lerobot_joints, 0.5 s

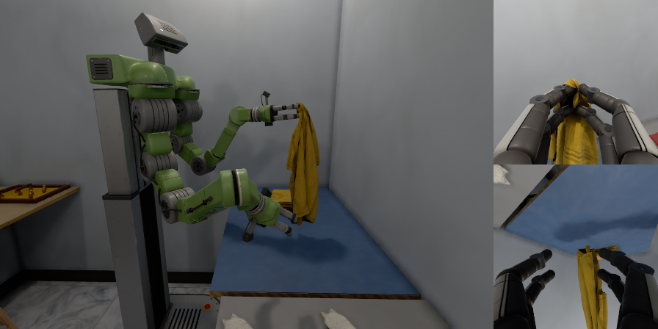R joints 46 -2 43 81 165 163 -54, 473 -337 221, 44 63 -64, -82 57 0, 70, tips 18 -43 146, 18 43 146, -18 43 146, -18 -43 146. L joints -27 -21 65 101 155 60 -101, 572 -16 529, 94 -34 8, -34 -94 0, 0, tips 20 11 146, 18 -4 146, -18 -8 148, -18 6 147. Torso joints 722. Base. Camera 408 -1009 563, -3 97 -24, 100 3 -1
{"right_j1.pos": 46.5, "right_j2.pos": -2.4, "right_j3.pos": 43.1, "right_j4.pos": 80.8, "right_j5.pos": 164.8, "right_j6.pos": 162.8, "right_j7.pos": -54.1, "right_grip.pos": 55, "right_thumb_x.pos": 18.4, "right_thumb_y.pos": -43.1, "right_thumb_z.pos": 146.4, "right_index_x.pos": 18.4, "right_index_y.pos": 42.7, "right_index_z.pos": 146.2, "right_middle_x.pos": -18.4, "right_middle_y.pos": 42.7, "right_middle_z.pos": 146.2, "right_ring_x.pos": -18.4, "right_ring_y.pos": -42.7, "right_ring_z.pos": 146.2, "left_j1.pos": -26.6, "left_j2.pos": -20.5, "left_j3.pos": 65.1, "left_j4.pos": 101.5, "left_j5.pos": 155.2, "left_j6.pos": 60.1, "left_j7.pos": -101.1, "left_grip.pos": 0, "left_thumb_x.pos": 19.7, "left_thumb_y.pos": 10.6, "left_thumb_z.pos": 145.6, "left_index_x.pos": 18.4, "left_index_y.pos": -4.2, "left_index_z.pos": 146.3, "left_middle_x.pos": -18.4, "left_middle_y.pos": -7.7, "left_middle_z.pos": 147.6, "left_ring_x.pos": -18.4, "left_ring_y.pos": 5.8, "left_ring_z.pos": 146.9, "t1.pos": 721.9, "forward.pos": 0.0, "left.pos": 0.0, "turn_left.pos": 0.0}

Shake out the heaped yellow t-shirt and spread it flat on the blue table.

{"right_j1.pos": 46.5, "right_j2.pos": -2.8, "right_j3.pos": 43.3, "right_j4.pos": 81.0, "right_j5.pos": 164.5, "right_j6.pos": 163.0, "right_j7.pos": -54.3, "right_grip.pos": 56, "right_thumb_x.pos": 18.4, "right_thumb_y.pos": -43.3, "right_thumb_z.pos": 146.4, "right_index_x.pos": 18.4, "right_index_y.pos": 43.0, "right_index_z.pos": 146.2, "right_middle_x.pos": -18.4, "right_middle_y.pos": 43.0, "right_middle_z.pos": 146.2, "right_ring_x.pos": -18.4, "right_ring_y.pos": -43.0, "right_ring_z.pos": 146.2, "left_j1.pos": -26.6, "left_j2.pos": -12.3, "left_j3.pos": 73.5, "left_j4.pos": 95.1, "left_j5.pos": 152.3, "left_j6.pos": 72.3, "left_j7.pos": -106.8, "left_grip.pos": 0, "left_thumb_x.pos": 18.7, "left_thumb_y.pos": -32.5, "left_thumb_z.pos": 111.5, "left_index_x.pos": 18.4, "left_index_y.pos": 47.7, "left_index_z.pos": 87.3, "left_middle_x.pos": -18.4, "left_middle_y.pos": 48.0, "left_middle_z.pos": 85.9, "left_ring_x.pos": -18.4, "left_ring_y.pos": -48.6, "left_ring_z.pos": 86.4, "t1.pos": 721.6, "forward.pos": 0.0, "left.pos": -0.1, "turn_left.pos": 0.0}
